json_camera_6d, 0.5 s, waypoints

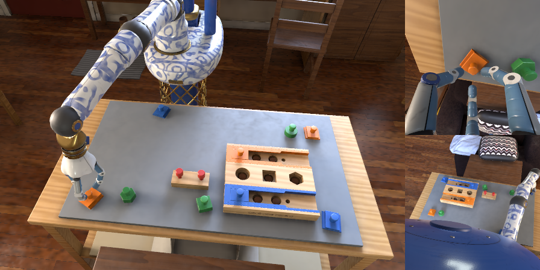R -350 161 874, -7 77 63, 90 32 -29, 38, tips 0 -27 147, 23 13 147, -23 13 146. Base. Camera 843, 1 -65 -76
{"arm": {"position": [-0.350, 0.161, 0.874], "rotation": [0.424, -0.552, 0.718, 0.903, 0.317, -0.290], "gripper": 0.038, "thumb": [0.000, -0.027, 0.147], "index": [0.023, 0.013, 0.147], "middle": [-0.023, 0.013, 0.146]}, "base": [0.000, 0.000, 0.000]}

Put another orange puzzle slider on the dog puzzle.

{"arm": {"position": [-0.350, 0.181, 0.897], "rotation": [0.425, -0.552, 0.717, 0.902, 0.318, -0.291], "gripper": 0.020, "thumb": [0.000, -0.016, 0.147], "index": [0.014, 0.008, 0.147], "middle": [-0.014, 0.008, 0.147]}, "base": [0.000, 0.000, 0.000]}
